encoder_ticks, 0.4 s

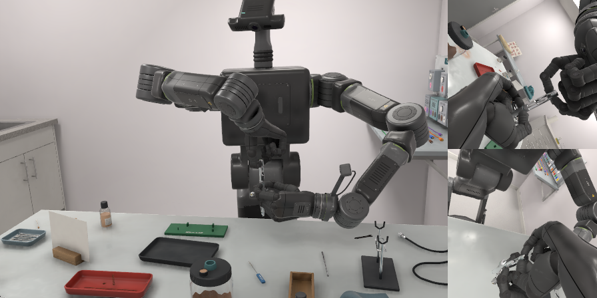R joints 103 15 -103 64 146 -94 -98, 443 -28 221, -7 5 -100, -82 57 8, 0, tips 18 35 106, 19 57 107, 6 43 70, -10 40 62, -21 40 56. L joints 79 27 -115 75 -146 -58 -38, 437 -40 176, -65 -73 21, -75 67 2, 0, tips 18 -36 106, 19 -55 108, 7 -45 62, -11 -43 55, -23 -42 51. Torso joints 370. Base. Camera 1377 -72 502, -97 -5 -24, -4 100 -4
3220,2222,877,2771,3713,983,927,0,18,35,106,19,57,107,6,43,70,-10,40,62,-21,40,56,2942,2359,743,2904,388,1391,1613,0,18,-36,106,19,-55,108,7,-45,62,-11,-43,55,-23,-42,51,370,0,0,2048

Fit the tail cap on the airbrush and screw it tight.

3222,2369,911,2976,3639,1258,1282,1,18,42,102,20,50,104,6,44,66,-10,41,58,-21,40,53,2943,2359,743,2904,388,1392,1613,0,20,-55,95,24,-34,90,7,-45,62,-11,-43,55,-22,-42,50,370,0,0,2048
